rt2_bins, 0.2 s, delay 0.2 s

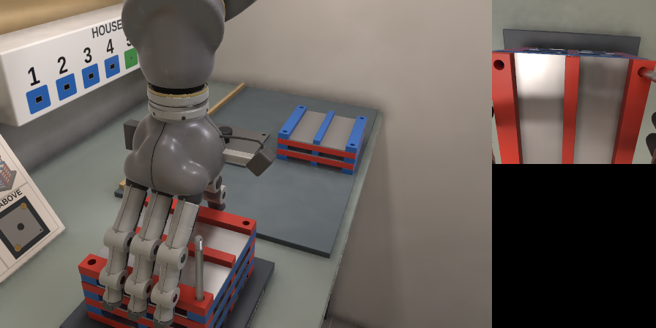R 548 240 109, 0 2 -100, -24 97 2, 152, tips 0 -101 171, 30 99 173, 0 99 173, -30 99 173. Base. Camera 270 530 462, 47 -72 -51, -82 -57 4

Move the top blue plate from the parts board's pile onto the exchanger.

0 128 128 141 128 128 128 0 128 128 128 128 128 128 128 128 128 128 128 128 128 128 128
